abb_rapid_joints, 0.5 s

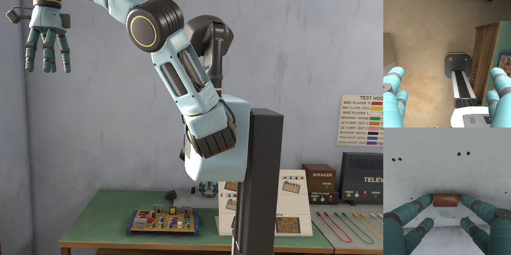R joints 7 33 126 48 -16 -53 -113, -38 -755 35, -4 -39 -92, 99 -10 0, 38, tips 19 -28 131, 19 27 131, -19 27 131, -19 -28 131. L joints 156 14 -140 56 -28 110 -66, 460 180 708, 0 0 -100, 0 -100 0, 112, tips 19 66 131, 19 -66 131, -19 -66 131, -19 66 131. Torso joints 835. Base. Camera 156 962 702, -5 -98 -17, -100 4 3
T_ROB_R: MoveAbsJ [6.8,33.1,125.7,48.4,-16.1,-52.7,-113.4], vmax, fine, tool0;
T_ROB_R: g_MoveTo 38.2;
T_ROB_R: Set_thumb [18.8,-27.6,131.0];
T_ROB_R: Set_index [18.6,26.9,130.9];
T_ROB_R: Set_middle [-18.6,26.8,130.8];
T_ROB_R: Set_ring [-18.6,-27.5,130.9];
T_ROB_L: MoveAbsJ [155.5,14.0,-139.8,56.3,-27.6,110.2,-65.6], vmax, fine, tool0;
T_ROB_L: g_MoveTo 111.7;
T_ROB_L: Set_thumb [18.6,66.1,131.0];
T_ROB_L: Set_index [18.6,-66.1,131.0];
T_ROB_L: Set_middle [-18.6,-66.1,131.0];
T_ROB_L: Set_ring [-18.6,66.1,131.0];
Set_torso [835.3];
Set_base [0.0,0.0,0.0];

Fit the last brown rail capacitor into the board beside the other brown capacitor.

T_ROB_R: MoveAbsJ [6.8,33.2,125.6,48.2,-16.1,-52.6,-113.3], vmax, fine, tool0;
T_ROB_R: g_MoveTo 16.3;
T_ROB_R: Set_thumb [18.8,-21.3,130.2];
T_ROB_R: Set_index [18.6,19.3,130.1];
T_ROB_R: Set_middle [-18.6,18.5,130.1];
T_ROB_R: Set_ring [-18.6,-19.6,129.8];
Set_base [-0.2,-0.1,0.0];
